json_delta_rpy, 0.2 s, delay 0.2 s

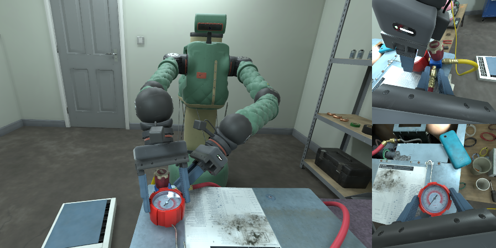R 1204 -204 37, 49 19 -85, 34 -94 -1, 75. L 1130 -175 23, 44 -70 -57, -89 -25 -38, 21. Camera 1543 -183 336, -94 3 -34, 2 100 4

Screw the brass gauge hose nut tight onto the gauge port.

{"right": {"position": {"x": -0.1, "y": 0.3, "z": 0.1}, "grip": 0.59}, "left": {"position": {"x": 1.1, "y": 0.6, "z": 0.1}, "rotation": {"roll": -0.2, "pitch": 2.4, "yaw": -0.2}, "grip": 0.00}}
